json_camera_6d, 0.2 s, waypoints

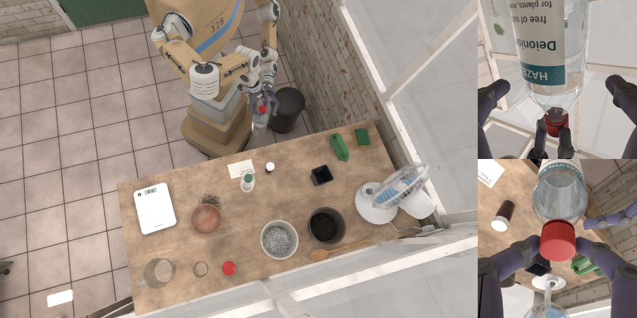R 105 -219 1253, 29 45 85, 50 -82 27, 28, tips 0 -22 146, 0 23 146. L 113 -228 1349, -17 94 -30, 99 16 -4, 96, tips 0 57 146, 0 -56 147. Camera 2291, 1 -30 -95
{"right": {"position": [0.105, -0.219, 1.253], "rotation": [-0.818, -0.345, 0.460, 0.499, -0.824, 0.269], "gripper": 0.028, "thumb": [0.000, -0.022, 0.146], "index": [0.000, 0.023, 0.146]}, "left": {"position": [0.113, -0.228, 1.349], "rotation": [-0.013, 0.301, 0.954, 0.986, 0.163, -0.038], "gripper": 0.096, "thumb": [0.000, 0.057, 0.146], "index": [0.000, -0.056, 0.147]}}

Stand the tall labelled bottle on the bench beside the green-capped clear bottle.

{"right": {"position": [0.089, -0.179, 1.239], "rotation": [-0.817, -0.345, 0.461, 0.500, -0.823, 0.269], "gripper": 0.013, "thumb": [0.000, -0.006, 0.140], "index": [0.000, -0.002, 0.136]}, "left": {"position": [0.113, -0.228, 1.349], "rotation": [-0.013, 0.301, 0.954, 0.986, 0.163, -0.038], "gripper": 0.097, "thumb": [0.000, 0.057, 0.146], "index": [0.000, -0.056, 0.147]}}
